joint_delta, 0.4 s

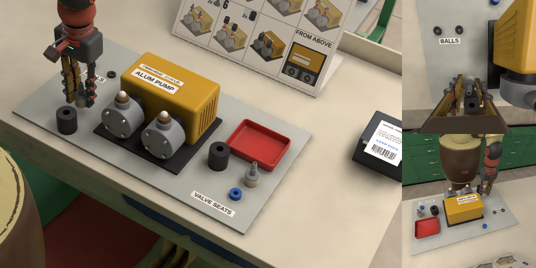R joints -8 14 43 100 -1 23 6, 487 66 860, -1 -1 -100, 5 -100 1, 30. Torso joints 270. Camera -322 -680 1880, 61 33 -72, 55 -83 9

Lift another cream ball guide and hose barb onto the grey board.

R501524516489505467495491
